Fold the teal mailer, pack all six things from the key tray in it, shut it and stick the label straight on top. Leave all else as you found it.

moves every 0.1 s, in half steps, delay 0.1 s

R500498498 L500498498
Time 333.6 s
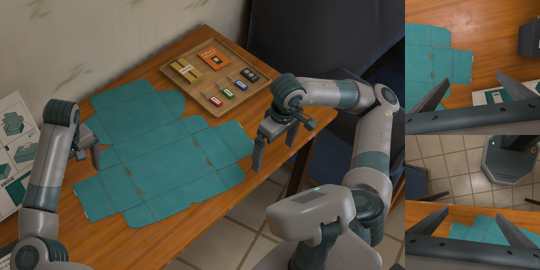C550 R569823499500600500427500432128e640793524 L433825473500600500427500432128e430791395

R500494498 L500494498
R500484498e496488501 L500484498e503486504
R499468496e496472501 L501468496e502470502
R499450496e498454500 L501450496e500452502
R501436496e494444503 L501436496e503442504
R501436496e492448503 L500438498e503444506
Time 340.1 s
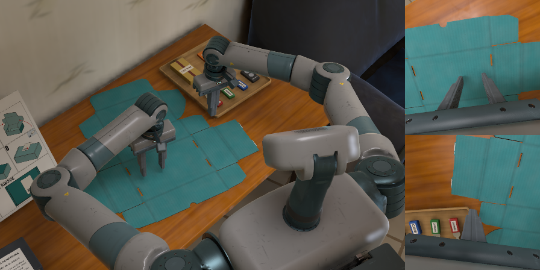C550 R527849562500600500414500449000e603774525 L482849502500600500414500449050e434782432

L504516497e505504503
L504532497500502498500
L504540497
L502534498
L502528498500500500500
R499498496 L501524496
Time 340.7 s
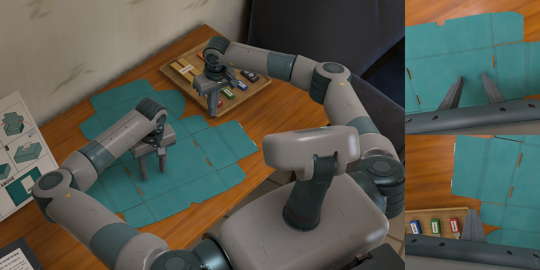C550 R527849562500600500414500449000e603774525 L483855502501600500414500450050e435784432

R501498490 L501518490
R502498484500502502500 L498518482
R499498478 L496518474
R498498474 L495518466
R496496470 L495518464
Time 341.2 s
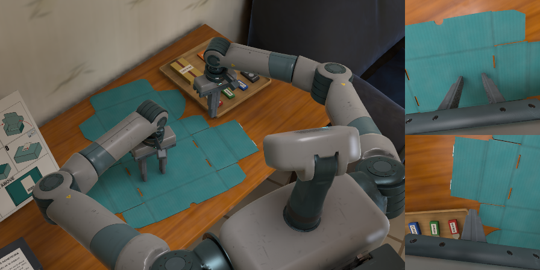C550 R527849560499600500413499450000e605775525 L483855501500600501414500450050e434784431

R494498475 L495518464
R496498482
L497518480
hold
hold
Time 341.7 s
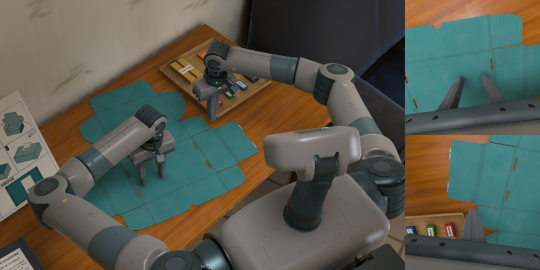C550 R526849556499600500413499450000e606775525 L482855498500600501413500450050e432785429

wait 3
R497498496
hold
hold
R502496512502500498500 L501518492
R503500524 L501518496
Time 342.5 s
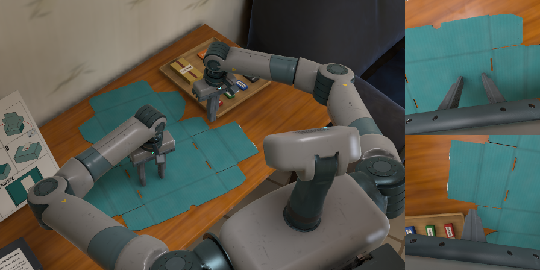C550 R526849556499600500413499450000e606775525 L482855498500600501413500450050e432785428

R499514522
R493532511
R490540499
R491536495
R487522492
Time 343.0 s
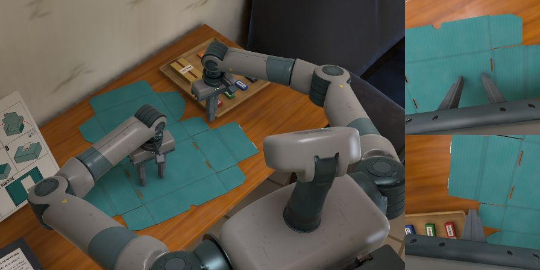C550 R526854559500600500414500450000e602777524 L482855498500600500413500450050e432785429

R483508490
R484500490500498500500
R487500492
R489494491
R489488491498500502500
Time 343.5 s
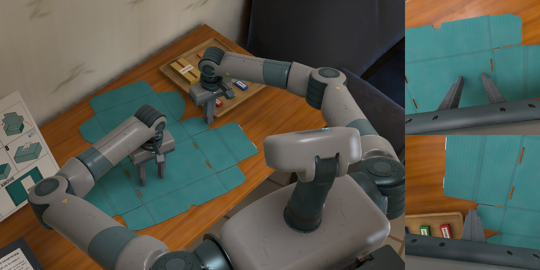C550 R524856558501600501414501450000e601778524 L482855498500600500413500450050e432785429

R487478492494500513500
R486470490487500522500
R484464488480500533500
R482464486479498537500
R477466483477498540500
